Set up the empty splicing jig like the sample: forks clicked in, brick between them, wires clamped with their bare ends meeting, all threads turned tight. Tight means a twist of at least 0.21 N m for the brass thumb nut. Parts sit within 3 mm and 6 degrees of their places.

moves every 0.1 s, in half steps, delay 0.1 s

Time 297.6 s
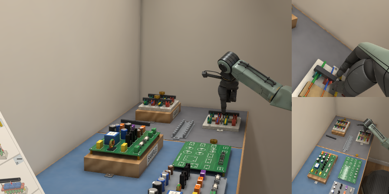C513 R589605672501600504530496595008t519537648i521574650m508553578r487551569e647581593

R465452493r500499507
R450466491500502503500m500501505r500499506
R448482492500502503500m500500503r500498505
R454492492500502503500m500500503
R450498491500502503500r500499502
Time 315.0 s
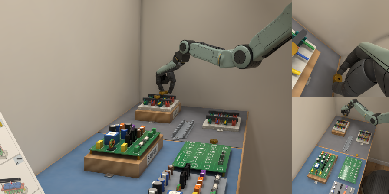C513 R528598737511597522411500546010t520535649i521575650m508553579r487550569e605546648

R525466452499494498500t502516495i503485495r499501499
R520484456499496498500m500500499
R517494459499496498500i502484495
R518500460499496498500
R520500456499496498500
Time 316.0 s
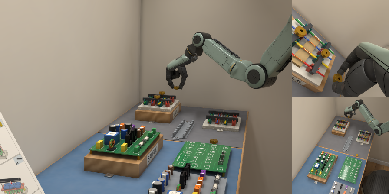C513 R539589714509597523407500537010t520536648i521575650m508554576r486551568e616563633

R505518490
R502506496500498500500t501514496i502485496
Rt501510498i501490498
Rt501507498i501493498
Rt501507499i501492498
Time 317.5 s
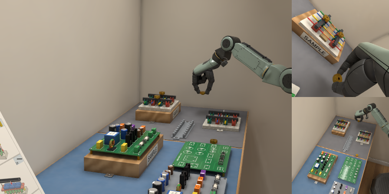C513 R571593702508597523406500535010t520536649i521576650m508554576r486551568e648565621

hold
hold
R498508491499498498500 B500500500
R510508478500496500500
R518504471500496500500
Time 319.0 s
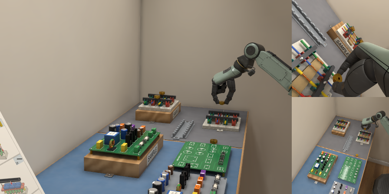C513 R587599674505597524402501520010t519536648i521576650m508554576r486551568e668576601

R505516493498498501500t502515496
R502512499t502510497i502489497
Rt501507498i501492498
R498502501m500500501
hold
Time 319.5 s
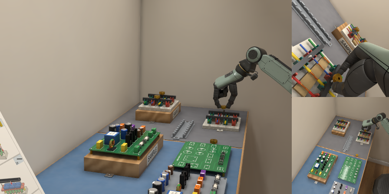C513 R588603672504597523402500518010t520536648i521576650m508554575r486551568e670577599

Ri501493498
hold
R500500500
R504502499501498502500
R507504496503498503500
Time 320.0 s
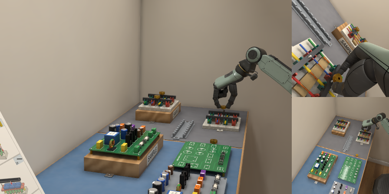C513 R589603672504597524401500517010t520536648i521576650m508554576r486551568e670577598

R506506498503500503500
R503508497
R500508500
R498508501
hold
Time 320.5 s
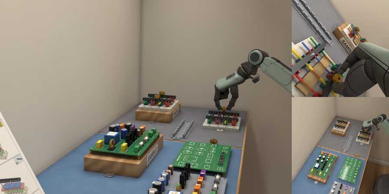C513 R589605672502597525401498517010t520535648i521576650m508554576r486551568e672578597

Ri501492498
R500502500
hold
R500500500500502500500
R500500500500514500500t501509498i501491498
R498500501500528500500t501508499i501493499
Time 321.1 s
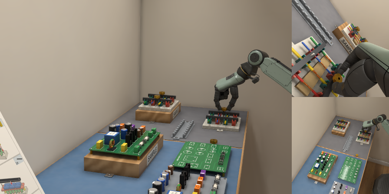C513 R589605672503597525402498519010t520536648i521576650m508554576r486551568e672578596

R498500501500534500500
R498502501500534500500i501493498
R498502501500534500500t501508498
R498502501500536500500t501509498i501492498
R498502501502536499500t501508498i501493498
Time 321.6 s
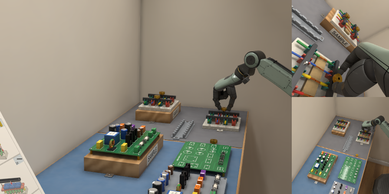C513 R589605672510597522413498549010t519536649i521576650m508554576r486551568e671578594

R498502501502534499500t502509498i501492498
R498502501500534500500t502510497i501490497
R498500501500534500500t502508498i501493498
R498500501500534500500t502509498i501491498
R498500501503532500500t501507498i501492498
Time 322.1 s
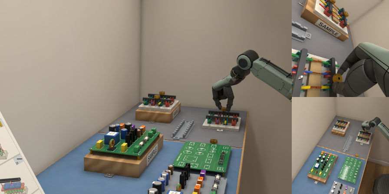C513 R589605672517597517434498575010t519536648i521576650m508554576r486551568e668578593

R498500501502520499500t501508498
R500500500i501493498
R501500502500500500500t502508498
hold
Rt502506499i501495499
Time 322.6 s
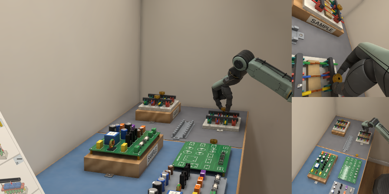C513 R589605672519597516444498583010t519535648i521576650m508554576r486551568e665577594

R502502499500496500500t500502500i500498500
R503502497500490500500t499500500i500501500
R505502496500488500500t500499500
R506502495498490501500
R508500493494490505500t500498500i500500499
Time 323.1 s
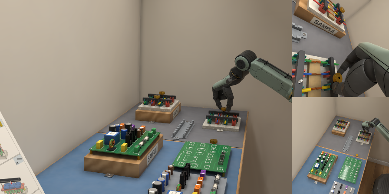C513 R590605671517597517438498578013t519535649i521579651m508554576r486551568e667578593

R512500495491490508500t500496500i500501499
R530500503488490510500t500495500i499502499m500499504r500499503
R548500506486490512500m500499508r501498507
R546500489486490512500t500498500m500498509r501497508
R531498468488490510500i500496499m500500504r501498508
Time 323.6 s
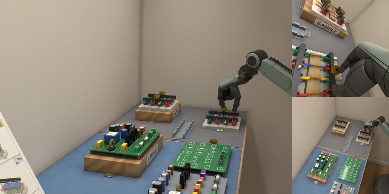C513 R597605671508599509431499573020t519530649i519585650m508553582r486550572e673579592

R500500457488488510500i500496499m500500503
R472500458487488509500i501493499m500500503r500500503
R449502478491486505500i500498500m500499504r500500502
R447504509497488500500i499503501m500500503
R468504539498488501500i499506501m500501502
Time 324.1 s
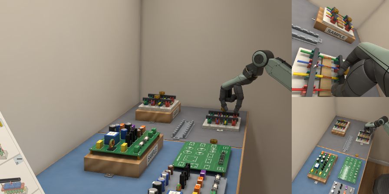C513 R591605664501600500424500564015t519529649i521576648m508551588r487548579e674579592

R497500555498490501500i498507502
R529498549500490500500i498507501
R549500529500490500500
R548500498500492500500
R533498468502490499500i500498500
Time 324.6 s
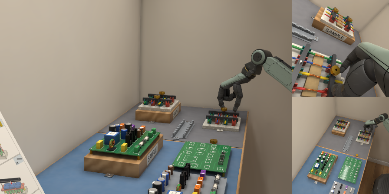C513 R597605673500600499418500557021t519530649i519586650m508553589r487548580e673578597

R506500455502488499500i500497500
R478502456500490500500i500496500
R451502465497486500500
R442502495499486498500
R458502531500488500500i499507501
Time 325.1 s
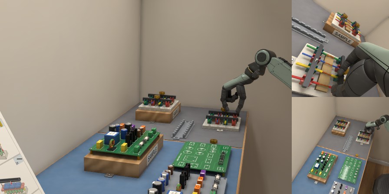C513 R593605664500600500412500548017t519529649i521577649m508553589r487548580e674579594

R488502556500490500500
R519500552498490501500i499504500
R541498536500490500500
R548498506501490502500
R538498477500490500500i500497500
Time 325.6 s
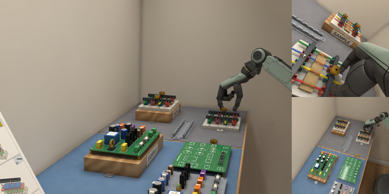C513 R598605674500600500408500539021t519530649i519587650m508553589r487548580e673577600

R514500458500490500500i500496500
R488502450499488498500
R459504456499486498500i500497499
R444504485500486500500
R453502522499488498500i499506501
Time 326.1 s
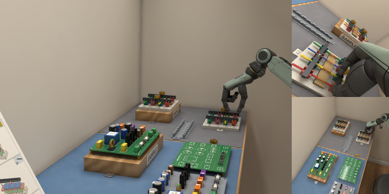C513 R596605665500600501405500531016t519529649i521577649m508553589r487548580e675578596

R476502552499490498500i498507501
R509500556500490500500
R535498544501490502500i499501500
R544498515501490502500
R541500483500490500500i500497500
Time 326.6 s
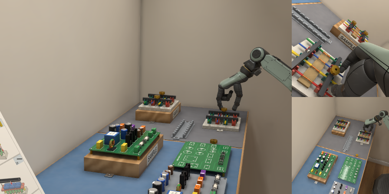C513 R596605676500600500402500521021t519530649i519585650m508553589r487548580e670575606

R521500460499490498500
R498502449499488498500i500494499
R469504453499486498500i500499500
R449502475500486500500
R451502514500488500500i499506501
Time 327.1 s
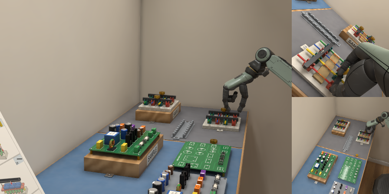C513 R596605666500600501400500509017t519529649i521577649m508553589r487548580e672577602

R466502546499490498500i499507501
R496500556500490500500
R523498551500490500500
R541498523500490500500i499499500
R544500493500490500500i499497499
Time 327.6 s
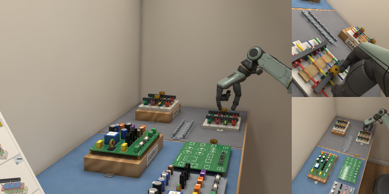C513 R595605677500600500400500500021t519530649i520586650m508553589r487548580e668573611

R529502467500490500500i500496499
R508502448499490498500i501493499
R478502445499488498500i500498500
R454502466500486500500
R447504503499486498500i499505501
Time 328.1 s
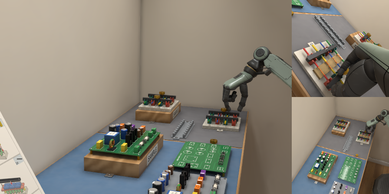C513 R597605668500600500401500490017t519529649i521577649m508553589r487548580e670575607

R459502538499490498500i498507501
R486500554500490500500
R515498554501490502500i499502500
R536498530500490500500
R545500503500490500500i500497500
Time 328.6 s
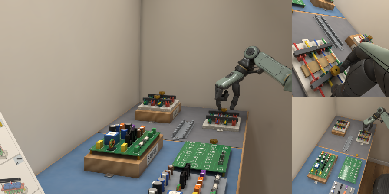C513 R594606678500600500402500480021t519530649i519587650m508553589r487548580e665570617

R536500474500490500500i500495500
R519500452500490500500i500492499
R490502440499486498500i500494499
R462502456500486497500i499502500
R448502492499488498500i499505501
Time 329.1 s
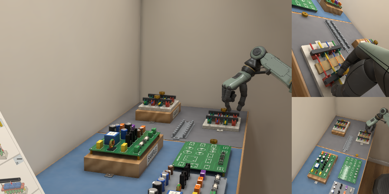C513 R599605670499600501404500471016t519529649i521577649m508552589r487548580e669572613

R450502528499488498500i499506501
R475500551500490500500i499505501
R502498557501490502500
R529498536501490502500i499498500
R543500513500490500500
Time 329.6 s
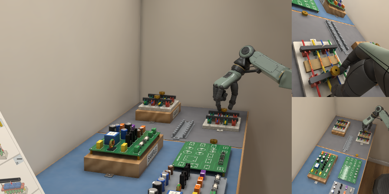C513 R594606679500600500408500460022t519530649i519588651m508553589r487548580e662566623

R539500484500490500500i500494499
R531502460499490498500i501489498
R514504443497486497500i501488498
R498504430496480495500i501488498
R471502448500482497500
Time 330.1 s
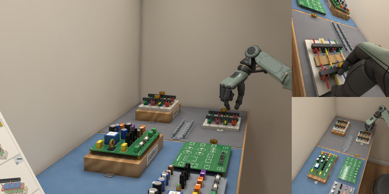C513 R599606675499600500411499455015t519529649i521575648m508552589r487548580e665568621

R456502483499486498500i499504501
R463504509497488503500i499505501
R475502517497492505500i499505501
R484498509498496504500
R489496502500496503500i500502500
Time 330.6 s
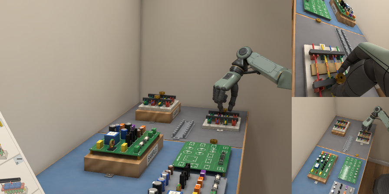C513 R591606672498600498416497445019t519530649i520582650m508553589r487548580e660566622

R493500501i500501500
R497502503498500501500
R500500503
hold
Ri500499500
